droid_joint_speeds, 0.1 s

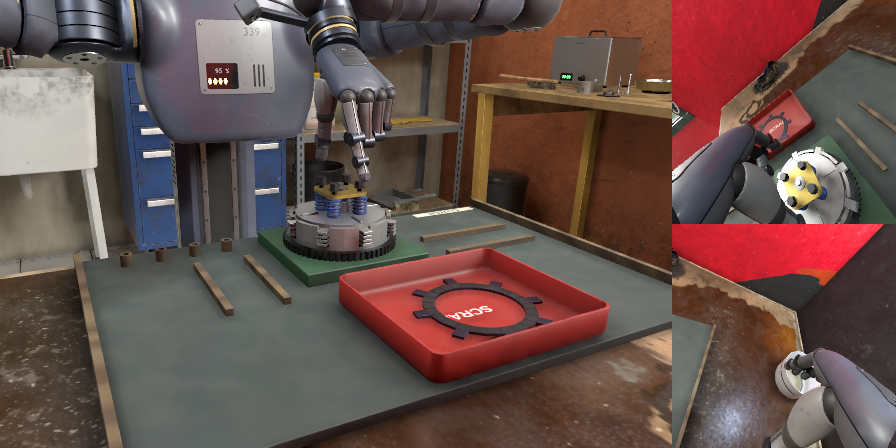R joints 110 69 -71 117 -102 107 -117, 461 -346 297, 0 0 -100, 92 -39 0, 96, tips 15 -12 123, 21 106 124, 4 106 125, -13 107 122, -28 104 102. L joints 99 28 -90 126 62 -95 100, 451 42 128, 1 -2 -100, -100 -5 -1, 70, tips 15 12 123, 15 -102 125, 6 -44 75, -10 -40 66, -21 -39 60. Torso joints 519. Camera 1061 -232 268, -87 38 -31, 40 92 2

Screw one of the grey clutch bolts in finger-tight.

[0.00, 0.00, 0.00, 0.00, 0.00, 0.00, 0.00, 0.00, 0.000, 0.000, 0.000, 0.000, 0.000, 0.000, 0.000, 0.000, 0.000, 0.000, 0.000, 0.000, 0.000, 0.000, 0.000, 0.16, -0.08, 0.17, -0.13, 0.28, -0.29, 0.18, 0.44, 0.000, -0.047, 0.001, 0.004, 0.038, 0.002, 0.000, 0.000, 0.000, 0.000, 0.000, 0.000, 0.000, 0.000, 0.000, -0.001]
